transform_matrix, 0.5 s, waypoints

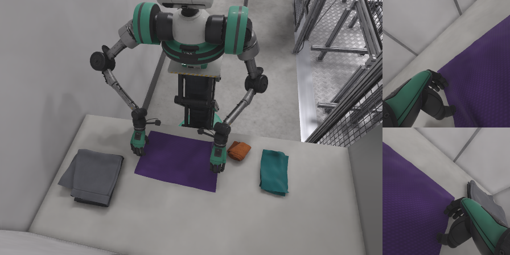R 444 -211 873, -1 1 -100, 100 -5 -1, 50, tips 15 14 124, 21 79 125, 4 79 125, -13 80 122, -27 82 109. L 467 181 873, 0 1 -100, -100 3 0, 50, tips 15 -15 125, 21 -79 125, 4 -79 125, -12 -80 121, -28 -82 110. Base. Camera 855 219 1950, -47 -16 -87, -20 98 -8
right matrix: 0.052 0.999 -0.006 0.444 0.999 -0.052 0.008 -0.211 0.008 -0.006 -1.000 0.873; gripper: 0.050; thumb: 0.015 0.014 0.124; index: 0.021 0.079 0.125; middle: 0.004 0.079 0.125; ring: -0.013 0.080 0.122; little: -0.027 0.082 0.109
left matrix: -0.032 -0.999 0.000 0.467 -0.999 0.032 0.005 0.181 -0.005 0.000 -1.000 0.873; gripper: 0.050; thumb: 0.015 -0.015 0.125; index: 0.021 -0.079 0.125; middle: 0.004 -0.079 0.125; ring: -0.012 -0.080 0.121; little: -0.028 -0.082 0.110
base: 0.000 0.000 0.000

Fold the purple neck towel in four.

right matrix: 0.053 0.999 -0.004 0.443 0.999 -0.053 0.008 -0.211 0.008 -0.005 -1.000 0.856; middle: 0.004 0.080 0.125
left matrix: -0.031 -1.000 0.002 0.467 -1.000 0.031 0.005 0.181 -0.005 -0.002 -1.000 0.856; thumb: 0.015 -0.014 0.125
